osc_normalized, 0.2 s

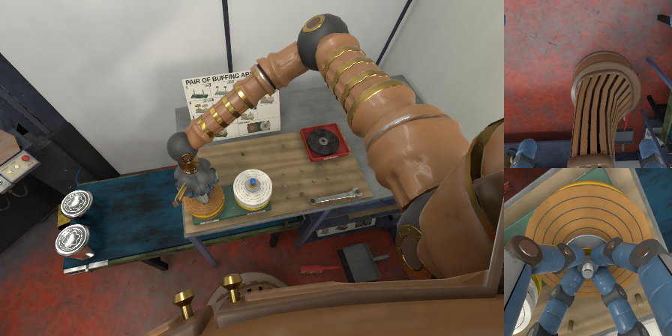R 507 49 163, -1 0 -100, 99 15 -1, 16, tips 0 -19 177, 17 0 178, 1 17 178, -17 -1 177. L -32 669 359, 0 0 -100, 82 58 0, 195, tips 0 110 179, 110 0 179, 0 -110 179, -110 0 179. Base. Head -17 60. Camera 100 -14 988, 47 -15 -87, -29 -96 0

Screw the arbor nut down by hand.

[0.000, 0.000, 0.000, -0.007, -0.009, -0.591, 0.99, 0.000, 0.000, 0.000, 0.000, 0.000, 0.000, 0.000, 0.000, 0.000, 0.000, 0.000, 0.000, 0.000, -0.002, 0.001, 0.000, 0.000, 0.000, -1.00, 0.000, 0.000, 0.000, 0.000, 0.000, 0.000, 0.000, 0.000, 0.000, 0.000, 0.000, 0.000, 0.000, 0.000, 0.000, 0.000, 0.000]
